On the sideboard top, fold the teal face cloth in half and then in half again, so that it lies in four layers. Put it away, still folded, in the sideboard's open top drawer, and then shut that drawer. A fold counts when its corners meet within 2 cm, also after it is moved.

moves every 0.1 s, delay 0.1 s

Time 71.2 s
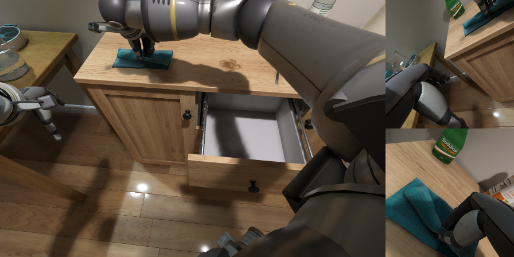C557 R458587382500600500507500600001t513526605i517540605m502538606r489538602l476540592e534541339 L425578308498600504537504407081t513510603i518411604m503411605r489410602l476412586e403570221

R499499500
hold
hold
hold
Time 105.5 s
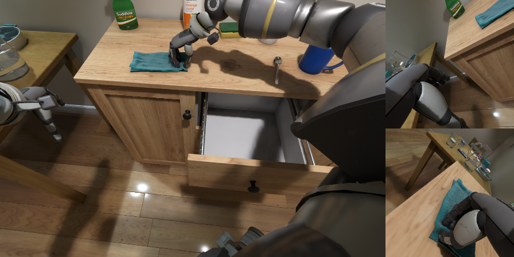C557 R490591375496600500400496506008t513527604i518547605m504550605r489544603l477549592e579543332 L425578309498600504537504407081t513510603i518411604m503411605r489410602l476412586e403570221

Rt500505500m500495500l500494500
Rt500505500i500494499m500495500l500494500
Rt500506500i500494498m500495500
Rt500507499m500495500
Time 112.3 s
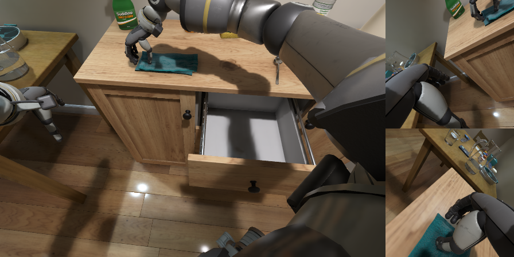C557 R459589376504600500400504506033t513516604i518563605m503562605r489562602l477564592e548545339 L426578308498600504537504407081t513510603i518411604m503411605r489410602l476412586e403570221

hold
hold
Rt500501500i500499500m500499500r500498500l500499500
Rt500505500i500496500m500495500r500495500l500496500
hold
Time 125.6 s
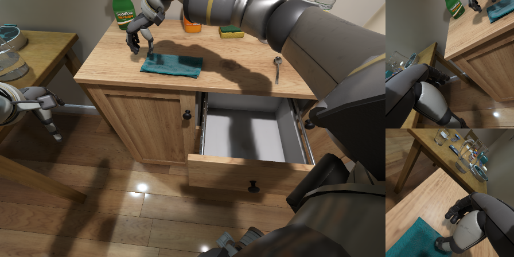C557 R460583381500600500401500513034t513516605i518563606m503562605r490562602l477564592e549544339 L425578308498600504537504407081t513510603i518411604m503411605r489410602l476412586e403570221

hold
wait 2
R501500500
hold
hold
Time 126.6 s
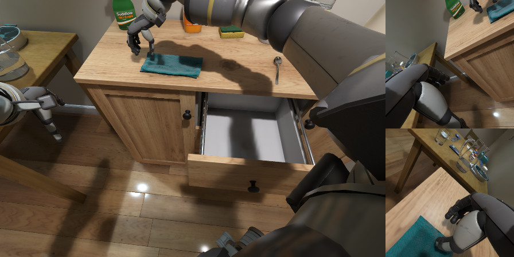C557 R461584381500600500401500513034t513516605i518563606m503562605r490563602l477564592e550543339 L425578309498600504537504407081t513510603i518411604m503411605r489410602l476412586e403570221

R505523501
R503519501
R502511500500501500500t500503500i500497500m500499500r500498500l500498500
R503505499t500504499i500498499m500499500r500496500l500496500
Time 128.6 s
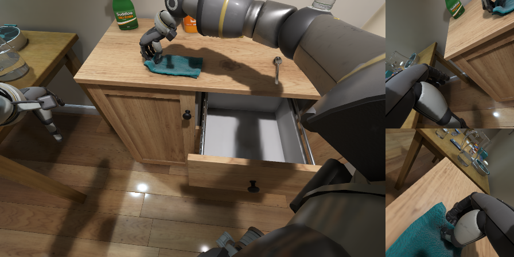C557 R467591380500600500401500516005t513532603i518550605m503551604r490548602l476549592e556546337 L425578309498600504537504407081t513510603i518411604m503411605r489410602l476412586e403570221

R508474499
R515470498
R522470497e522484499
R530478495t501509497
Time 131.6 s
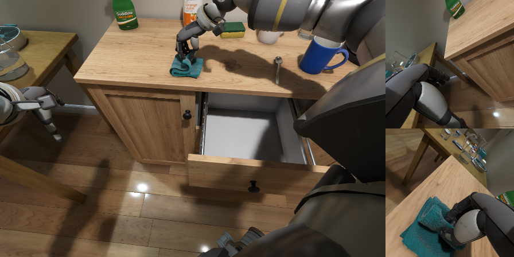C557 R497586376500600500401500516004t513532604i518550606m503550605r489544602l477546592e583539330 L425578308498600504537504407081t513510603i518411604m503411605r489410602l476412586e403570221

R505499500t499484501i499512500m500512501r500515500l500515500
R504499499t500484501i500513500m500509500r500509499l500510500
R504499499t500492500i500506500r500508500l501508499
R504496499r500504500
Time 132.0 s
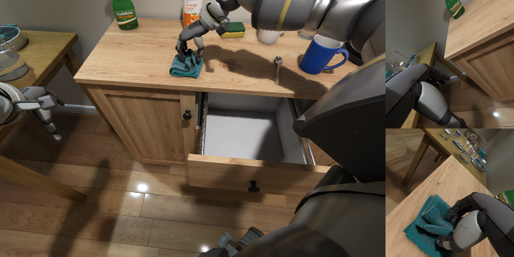C557 R499586376500600500401500516032t512517605i518562605m503562605r489559602l476561592e585538329 L425578308498600504537504407081t513510603i518411604m503411605r489410602l476412586e403570221

R503489499r500503500
R500482500500500499500t500498500i500502500m500502500r500503500l500503500
R497478501500500498500t500497500i500503500m500503500r500503500l500504500
R490482502500500495500r500503500l500503500
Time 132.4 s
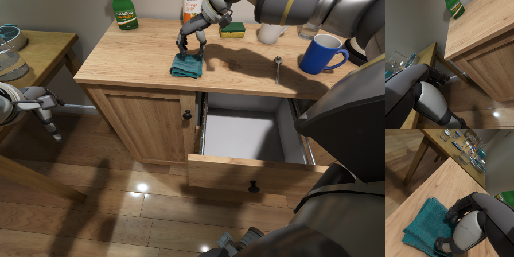C557 R499580376501600500401501516035t512515604i518563605m503563605r489564602l477565592e586537329 L425578308498600504537504407081t513510603i518411604m503411605r489410602l476412586e403570221

R483491503499500492500
R480499502498500491500e472500513
R485502502499500493500
R492500501500500496500
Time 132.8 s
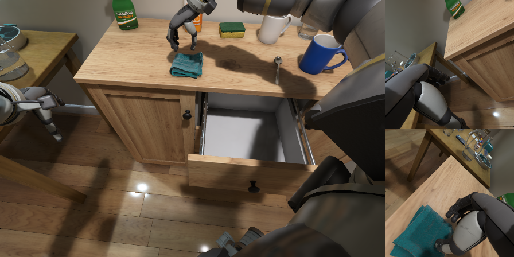C557 R493577377511599498402512516039t512513604i518565605m503565605r489566602l477567592e577537333 L425578309498600504537504407081t513510603i518411604m503411605r489410602l476412586e403570221

R497501500
hold
hold
hold
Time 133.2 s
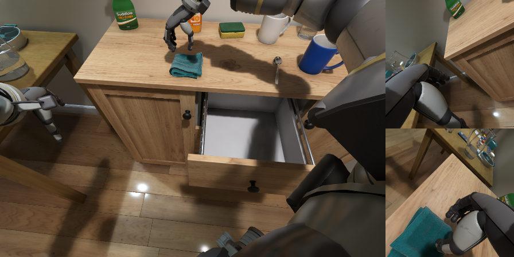C557 R491577377514599498402514516039t512513604i518565605m503565605r489566602l477567592e574537335 L425579309498600504537504407081t513510603i518411604m503411605r489410602l476412586e403570221

R500500500
R500501500
R498505500500499500500
R496510499
R493519498500498500500
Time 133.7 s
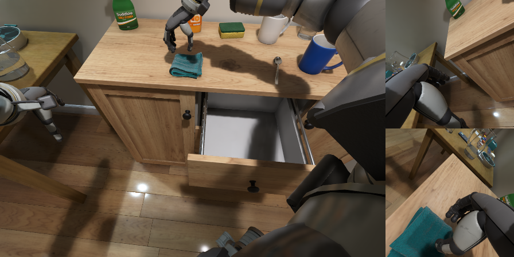C557 R491579377514599498402514515039t512513604i518565605m503565605r489566602l477567592e574537335 L425578309498600504537504407081t513510603i518411604m503411605r489410602l476412586e403570221

R491525498500497500500
R492526498500497500500
R494522499500498500500
R497515499
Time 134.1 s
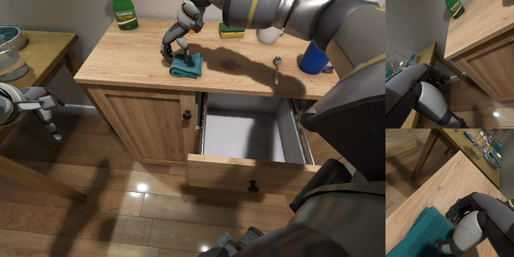C557 R488589376514599499402514511039t512513604i518565605m503565605r489566602l477567592e571541335 L425579309498600504537504407081t513510603i518411604m503411605r489410602l476412586e403570221

R499509499t500502500i500498500m500498500r500498500l500498500
R502505499t500503500i500499500m500499500r500495500l500496500
R504503500t501509500i500496500m500498500r500494500l500495500
R505502500t502514498i500493499m500497499l500496500
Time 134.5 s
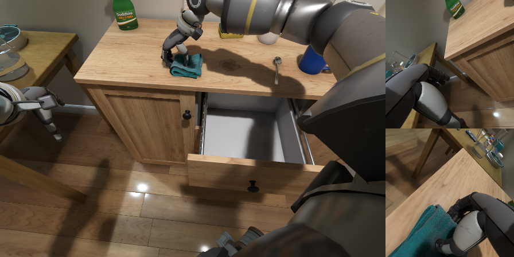C557 R488592376514599499402514511037t512514604i518564605m503564605r489563602l477565592e570543335 L425578309498600504537504407081t513510603i518411604m503411605r489410602l476412586e403570221

R506502499t502515497i500492499m500496499r500497500l500497500
R506502499t501514497i500493499m500495499r500497500l500497500
R505502499i500495499m500496500r500497500l500496500
R505502500t501508499i500496500m500496500r500496500l500496500
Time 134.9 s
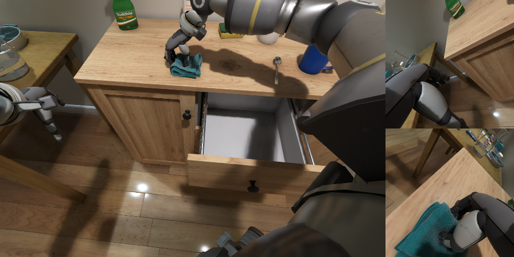C557 R490592376514599499402514511019t513526602i518557604m503560604r489559602l477560592e572543334 L425579309498600504537504407081t513510603i518411604m503411605r489410602l476412586e403570221

R505502500t501507499i500496500m500497500r500496500l500496500
R504502500t501507499i500495500m500497500
Rt501506499i500494499m500496500r500497500l500497500
Rt501507498r500496500l500497500
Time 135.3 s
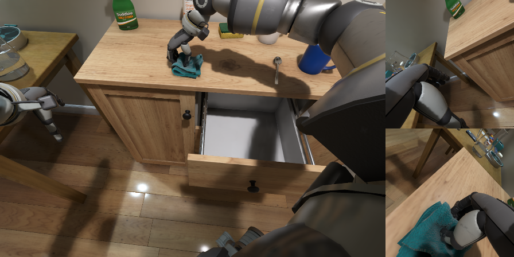C557 R491592376514599499402514511013t513530602i518555605m503557605r489555603l477556592e574542334 L425579309498600504537504407081t513510603i518411604m503411605r489410602l476412586e403570221

Ri500493498m500496499l500497500
Rt500507498m500496499r500497499
R502502499l500498500
R502498499
R502492500t501508498r500498500
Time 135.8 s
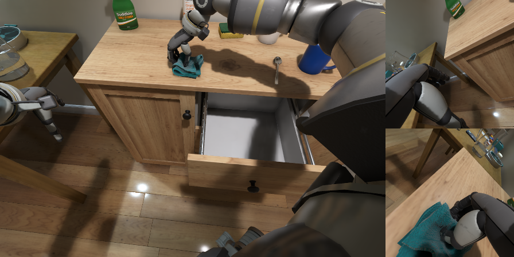C557 R491592376514599499402514511011t513530602i518554605m503555604r489552602l476553592e574542334 L425579309498600504537504407081t513510603i518411604m503411605r489410602l476412586e403570221

R501484500m500497499
R502476499i499493498
R504471496t500509497m500497499r500498500l500499500e506487500
R506468494e509485499
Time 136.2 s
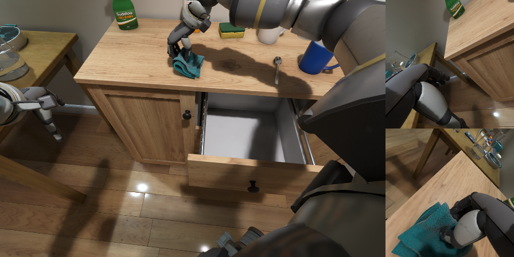C557 R492585375514599499402514511011t514530603i518554605m503554604r489551602l476552592e575540334 L425578309498600504537504407081t513510603i518411604m503411605r489410602l476412586e403570221

R508467493
R509469492t501509497
R507477494
R504486496
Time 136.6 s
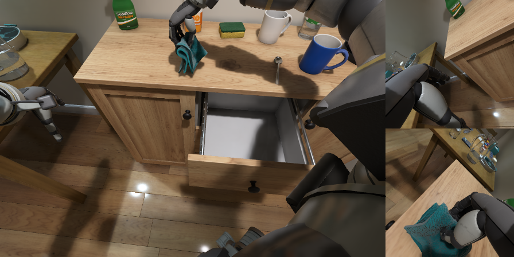C557 R495571372514599499402514511011t513530603i517554605m503554604r489550602l476551592e579535333 L425578308498600504537504407081t513510603i518411604m503411605r489410602l476412586e403570221

R502494499
Rm501497499
hold
hold
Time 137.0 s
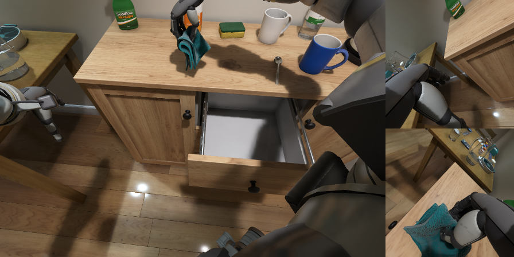C557 R497568371514599499402514511011t513530603i517554605m503554604r489550602l476551592e580533333 L425578308498600504537504407081t513510603i518411604m503411605r489410602l476412586e403570221

hold
hold
hold
hold
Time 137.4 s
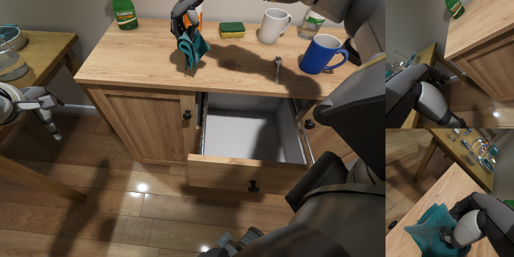C557 R497568371514599499402514511010t513530603i517554605m504553604r489550602l476551592e580533333 L425578308498600504537504407081t513510603i518411604m503411605r489410602l476412586e403570221

hold
hold
hold
hold
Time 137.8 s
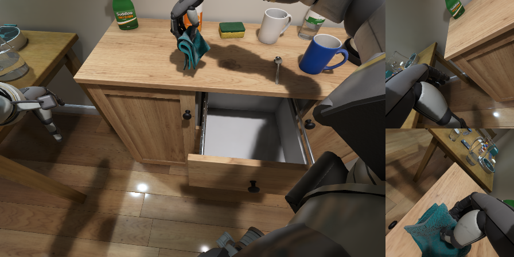C557 R497568371514599499402514511010t513530603i517554605m504553604r489550602l476551592e580533333 L425578308498600504537504407081t513510603i518411604m503411605r489410602l476412586e403570221

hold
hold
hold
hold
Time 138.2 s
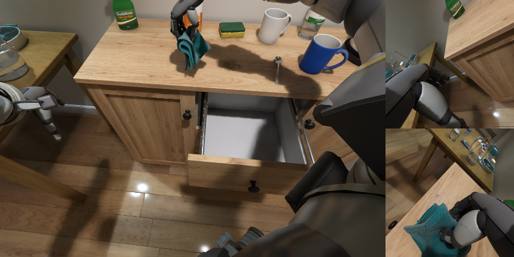C557 R497568371514599499402514511010t513530603i517554605m504553604r489550602l476551592e580533333 L425578308498600504537504407081t513510603i518411604m503411605r489410602l476412586e403570221

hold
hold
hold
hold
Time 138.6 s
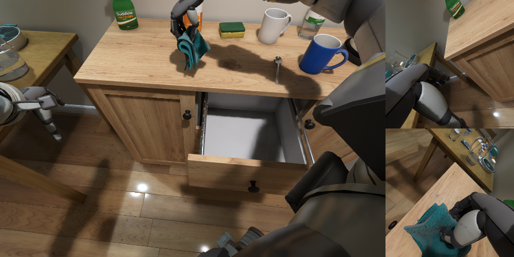C557 R497568371514599499402514511010t513530603i517554605m504553604r489550602l476551592e580533333 L425578308498600504537504407081t513510603i518411604m503411605r489410602l476412586e403570221

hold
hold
R505500496
R511500490500499500500
R522501482
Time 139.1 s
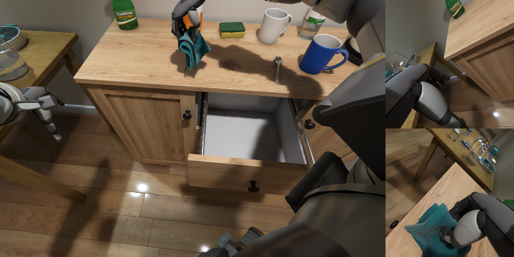C557 R498568370514599499402514511010t513530603i517554605m504553604r489550602l476551592e581533332 L425578308498600504537504407081t513510603i518411604m503411605r489410602l476412586e403570221

R531501474500498501500
R538501469
R541501466500498501500
R542502465499498501500
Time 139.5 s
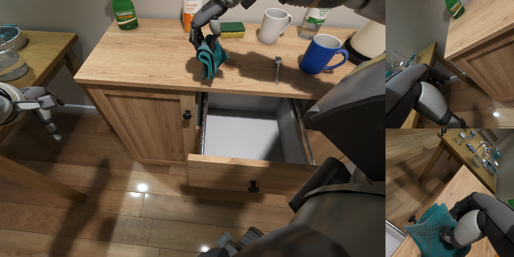C557 R512568359513599500401513509010t513530603i517554605m504553604r489550602l476551592e595530324 L425578308498600504537504407081t513510603i518411604m503411605r489410602l476412586e403570221

R542502466499498501500
R542502466499498501500e535477455
R542502466500497501500
R542503466
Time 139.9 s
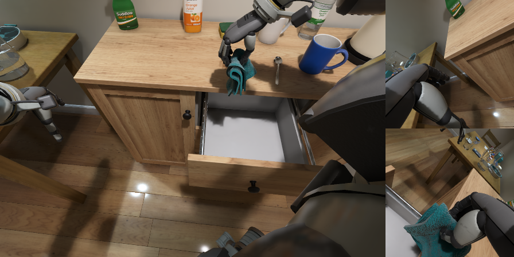C557 R530569344511599499401511505010t514530603i517554605m504553604r489550602l476551592e612519306 L425578309498600504537504407081t513510603i518411604m503411605r489410602l476412586e403570221

R542506466499498500500
R538515468499497501500e517487452
R533526473500496502500e512494460
R524539481500496502500e506499479
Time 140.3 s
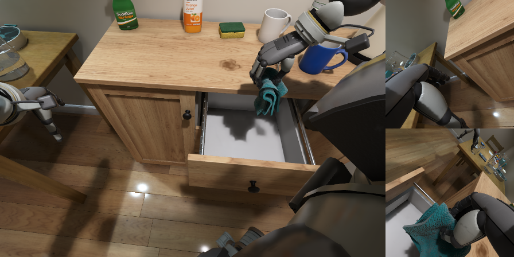C557 R547574330510600500400510502010t514531603i517554605m504553604r489550602l476551592e622511284 L425578309498600504537504407081t513510603i518411604m503411605r489410602l476412586e403570221

R514548489500496501500e501504499
R506553496500496501500
R502554500500497501500
R501554500500497501500
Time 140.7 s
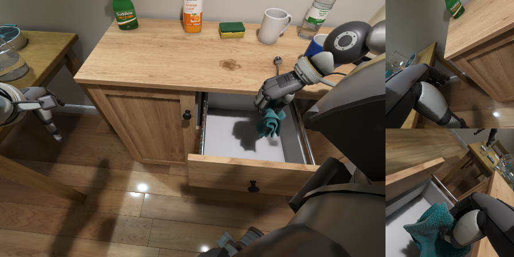C557 R553595326507600500400507496010t514531603i517554605m504553604r489550602l476551592e623512281 L425578308498600504537504407081t513510603i518411604m503411605r489410602l476412586e403570221

R502554500500497501500
R503554500
R502553500
R495547500
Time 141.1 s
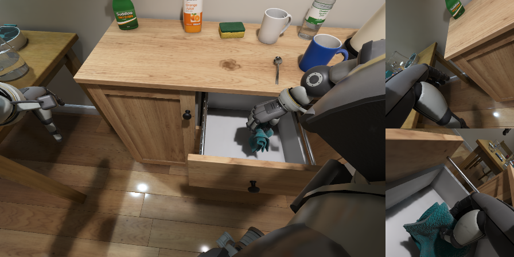C557 R554618326506600500400506493010t515531603i517554605m504553604r489550602l476551592e619519293 L425578308498600504537504407081t513510603i518411604m503411605r489410602l476412586e403570221

R486541500
R478535498
R473530498
R472525498
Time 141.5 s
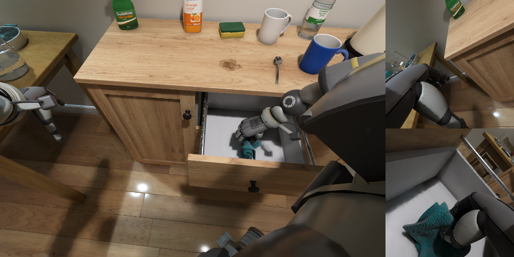C557 R547635325506600500400506493010t515531603i517554605m504553604r489550602l476551592e611528307 L425578308498600504537504407081t513510603i518411604m503411605r489410602l476412586e403570221

R472521498
R474517498
R476514498
R480509499
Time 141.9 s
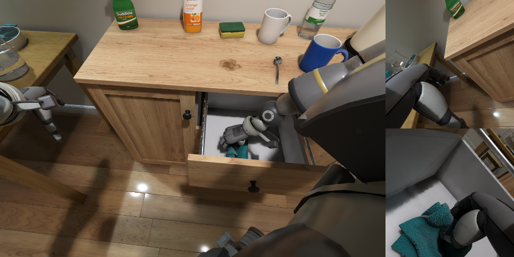C557 R535644324506600500400506493010t515531603i517554605m504553604r489550602l476551592e601535318 L425578308498600504537504407081t513510603i518411604m503411605r489410602l476412586e403570221

R485504499
R492501499
hold
hold
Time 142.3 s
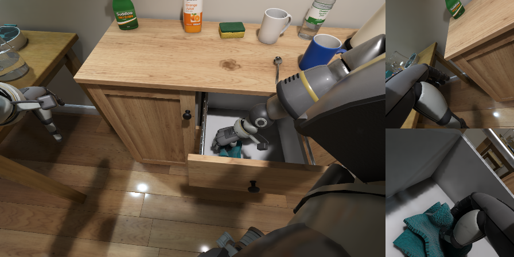C557 R530646324506600501400506493010t515531603i517554605m504553604r489550602l476551592e596539322 L425578308498600504537504407081t513510603i518411604m503411605r489410602l476412586e403570221

hold
R500500500
hold
Rt499503499i500497499m499500500r500503500l500503500
Rt498493501i501504501m500506501r500509500l500509501
Rt498486502i501508501m500509501r500512500l500512500
Rt498485501i500508500m500509500l500510500
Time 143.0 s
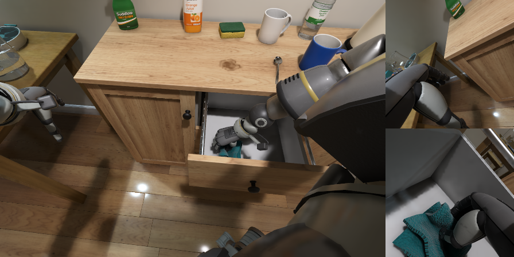C557 R530646324506600501400506493013t514529603i517555605m503555605r489553603l476554592e596539321 L425578308498600504537504407081t513510603i518411604m503411605r489410602l476412586e403570221

Rt499486501i500506500m500505500r500506500l501507499
Rt499490500
Rt500493500i500501500
R500500500
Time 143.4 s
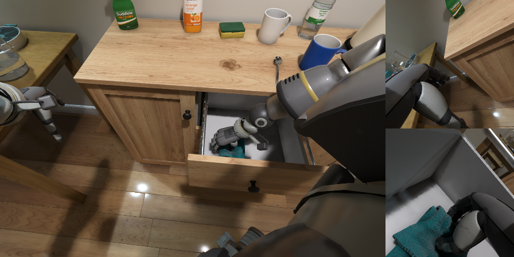C557 R530646324506600501400506493037t512514604i518564605m503563605r489563603l477565592e596539321 L425578308498600504537504407081t513510603i518411604m503411605r489410602l476412586e403570221

R500495500t500498500
R500489500t501500500
R501480500t500502500
R502472500t500504500
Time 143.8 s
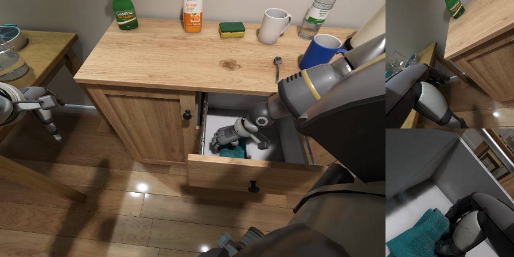C557 R530644324506600501400506493040t512510604i518564605m503563605r489563603l477566591e598537321 L425578308498600504537504407081t513510603i518411604m503411605r489410602l476412586e403570221

R509468501t500504500
R516467501t500503500
R520468501
R521471501
